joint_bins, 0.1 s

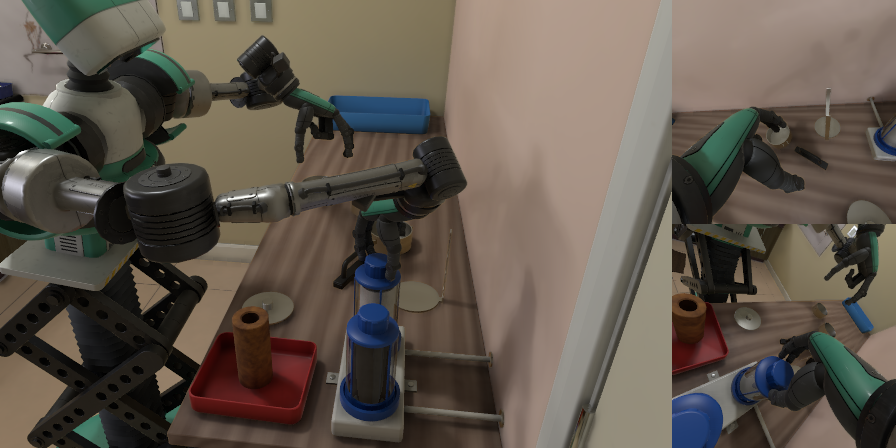R joints 102 27 -90 53 129 -99 -95, 557 -136 201, 0 -1 -100, -58 81 -1, 52, tips 15 13 125, 24 80 125, 6 80 125, -10 40 66, -22 39 60. L joints 80 56 -51 138 59 -104 100, 433 134 273, 15 -30 -94, -89 -45 0, 84, tips 15 3 124, 23 -96 126, 7 -96 126, -10 -40 66, -21 -39 59. Torso joints 236. Base. Camera 571 -840 656, -10 87 -48, 99 12 0

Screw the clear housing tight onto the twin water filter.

128 128 128 128 128 128 128 137 128 128 128 128 128 128 128 128 128 128 128 128 128 128 128 128 128 128 128 128 128 128 225 128 128 128 128 128 128 128 128 128 128 128 128 128 128 128 128 128 128 128
